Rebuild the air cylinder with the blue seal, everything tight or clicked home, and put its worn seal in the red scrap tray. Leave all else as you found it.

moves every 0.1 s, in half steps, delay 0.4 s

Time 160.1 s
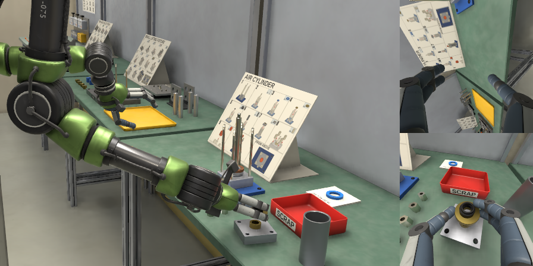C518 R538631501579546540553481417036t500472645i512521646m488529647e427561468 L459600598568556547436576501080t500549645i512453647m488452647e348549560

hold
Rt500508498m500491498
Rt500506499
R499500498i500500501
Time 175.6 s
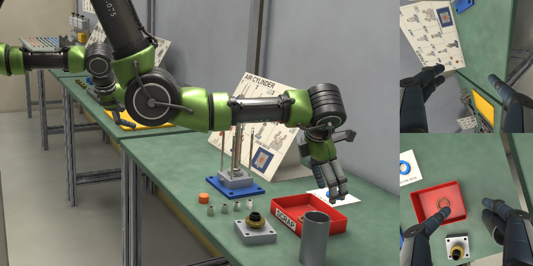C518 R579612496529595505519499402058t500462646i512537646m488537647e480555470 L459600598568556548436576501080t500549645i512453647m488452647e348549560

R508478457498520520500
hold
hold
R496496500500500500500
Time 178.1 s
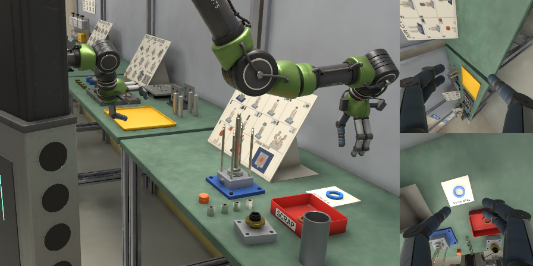C518 R606604551500600500528500404058t500462646i512537646m488537647e528548508 L449600621547556568439576479080t500549645i512453647m488452647e357548547

hold
hold
hold
hold
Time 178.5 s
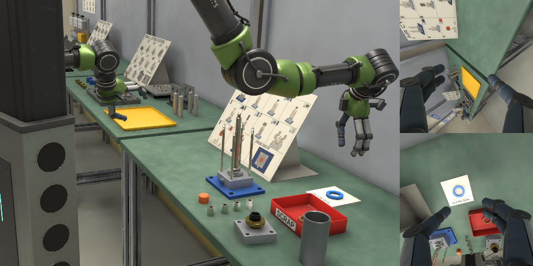C518 R606604551500600500527500404058t500462646i512537646m488537647e528547508 L449600621547556568439576479080t500549645i512453647m488452647e358549547

hold
hold
R494520507500514500500
R491542515500526500500
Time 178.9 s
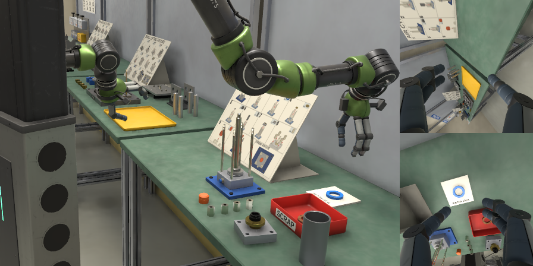C518 R606604551500600500527500404058t500462646i512537646m488537647e528548508 L449600621547556568439576479080t500549645i512453647m488452647e358549547

R485560520500536500500
R485562522499540498500
R484566522500540500500
R486568523499540498500
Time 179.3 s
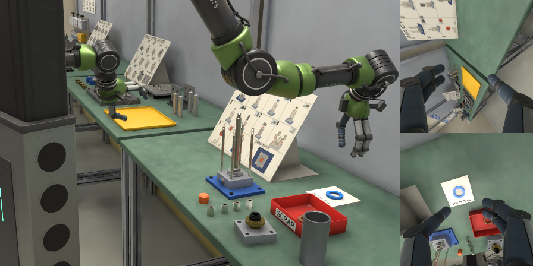C518 R606606552500600500524500403058t500462646i512537646m488537647e528548508 L450600621547556568439576479080t500549645i512453647m488452647e358549547

R489578520501536497500
R490586517501530497500
R493582510502518499500
R495566504
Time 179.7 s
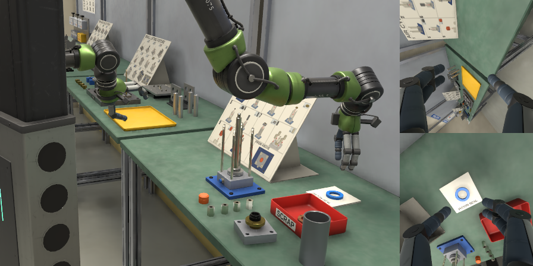C518 R604617556499600500500500400058t500462646i512537646m488537647e524550508 L449600621547556568439576479080t500549645i512453647m488452647e358549547

R498540501
hold
hold
hold
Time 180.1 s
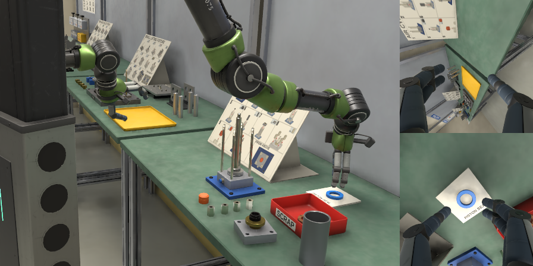C518 R602632559499600500484500401058t500462646i512537646m488537647e523550510 L449600621547556568439576479080t500549645i512453647m488452647e358549547

hold
R497498499
hold
hold
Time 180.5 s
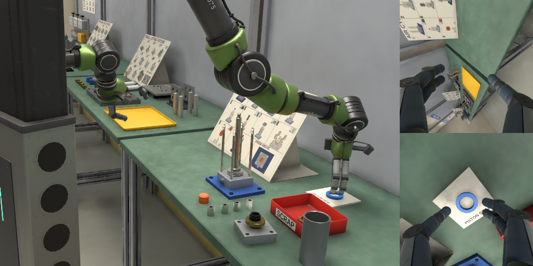C518 R603635559500600500484500401058t500462646i512537646m488537647e525549511 L450600621547556568439576479080t500549645i512453647m488452647e358549547

R497512499t500503499i500498500m500498499
R496524500500502500500t500509498i500493499m500493499
R496534502t500504500i500497500m500497500
R498532501t500498500i500501500m500500501
R498520501499500498500t500496501i500503501
Rm500501500
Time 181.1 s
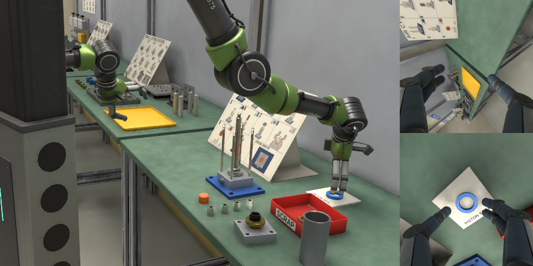C518 R602637559500600500484500401055t500464645i512536646m488536646e525549511 L449600621547556568439576479080t500549645i512453647m488452647e358549547

R497504497m500501500
hold
hold
hold
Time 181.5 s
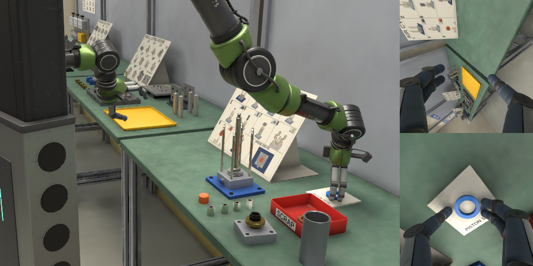C518 R602641559500600500483500401053t500465645i512535647m488534647e528547512 L449600621547556568439576479080t500549645i512453647m488452647e358549547

Rt500499500
hold
Rm500502500
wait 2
R497502497t500505500i500495500m500495500
R498500496m500490500
hold
Rt500505500i500495500m500495500
Rt500505500i500495500m500497500
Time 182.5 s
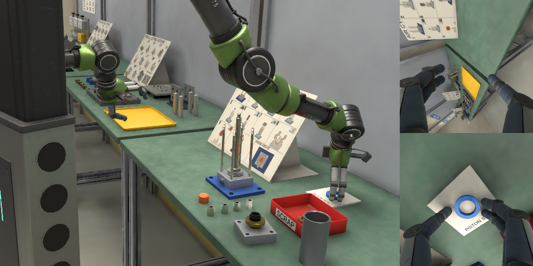C518 R602641559500600500483500401054t500464645i512535647m488535646e528547512 L449600621547556568439576479080t500549645i512453647m488452647e358549547

Rt500499500i500495500m500501500
Rt500502500i500499500m500498500
Rt500505499i500497499m500496499
Ri500498499
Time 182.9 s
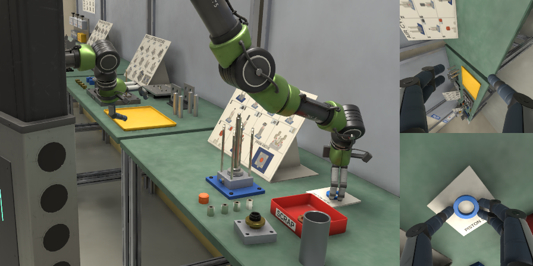C518 R603641559500600500483500401043t500469646i512530647m488527647e527547512 L449600621547556568439576479080t500549645i512453647m488452647e358549547

R497500499i500497499
R497492499
R497480499
R499464498500498500500
R499452494500494500500
R505452482500482500500
R511456469500468500500
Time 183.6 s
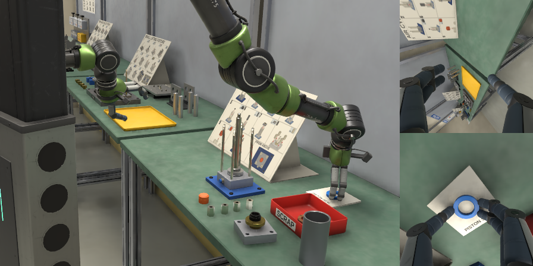C518 R602641559500600500483500401042t500469645i512529646m488527646e527547512 L449600621547556568439576479080t500549645i512453647m488452647e358549547

R517462460501456502500
R520460456500452500500
R516444462498454501500
R511420471498458501500
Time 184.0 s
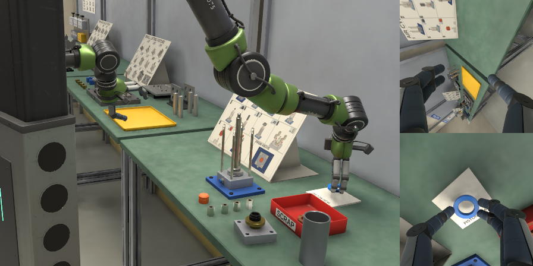C518 R603634558501600500487500401041t500469645i512529646m488527646e524549510 L449600621547556568439576479080t500549645i512453647m488452647e358549547

R501398488498472501500
R495390504
R489400516501494502500
R489420516501498502500
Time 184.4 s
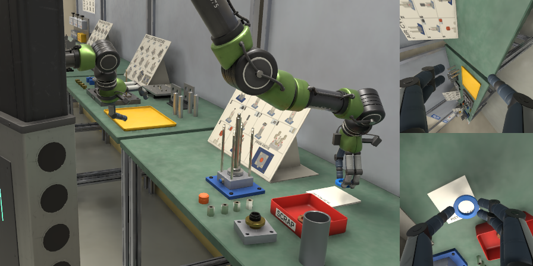C518 R606627551501600500514500401041t500469645i512529646m488527646e529547508 L450600621547556568439576479080t500549645i512453647m488452647e358549547

R491452510
R495476504
hold
hold
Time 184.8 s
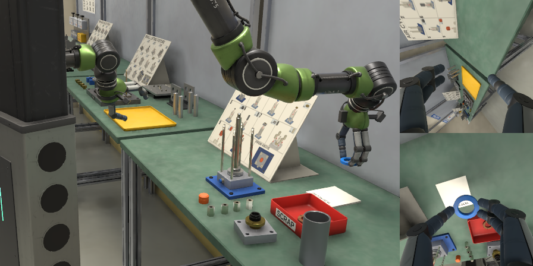C518 R606610550501600500526500404041t500469645i512529646m488527646e528548508 L449600621547556568439576479080t500549645i512453647m488452647e358549547

hold
hold
hold
B498501496
